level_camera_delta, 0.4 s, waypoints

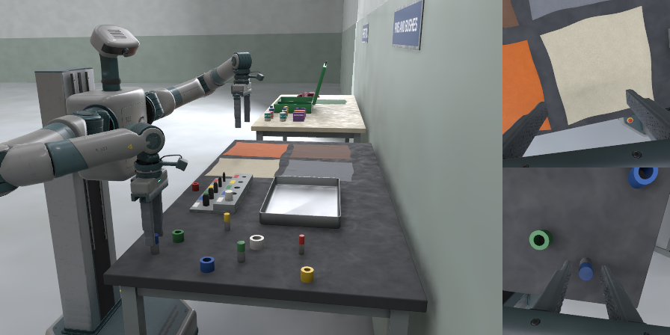R -258 486 1059, 0 100 0, -17 0 -99, 46. L -42 343 1912, 0 100 0, -26 0 -96, 128. Base. Camera 534, 0 28 96, 100 1 0

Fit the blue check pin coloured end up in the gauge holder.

R500507501500500500500 L500500500 B500500500
